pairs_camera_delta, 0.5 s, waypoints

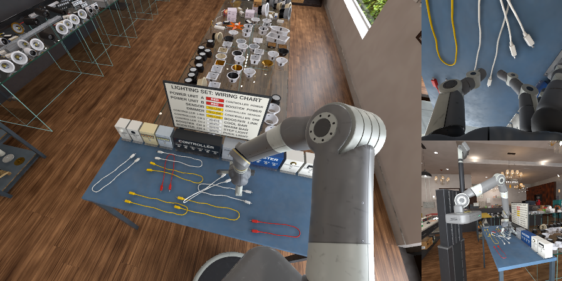R 135 225 951, 4 62 79, 6 -79 61, 22, tips 0 -24 176, 30 125 157, 0 22 178, -30 124 158. Base. Head 48 54. Camera 968, 0 -59 -81

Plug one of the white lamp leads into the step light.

position x=+61 y=+4 z=-6 rotation rx=+0.1 ry=+5.3 rz=+7.5 grip=+1 thumb thumb_x=+0 thumb_y=+1 thumb_z=+0 index index_x=+0 index_y=-1 index_z=+0 middle middle_x=+0 middle_y=+0 middle_z=+0 ring ring_x=+0 ring_y=+2 ring_z=-1 | base forward=+0 left=+0 turn_left=+0.0
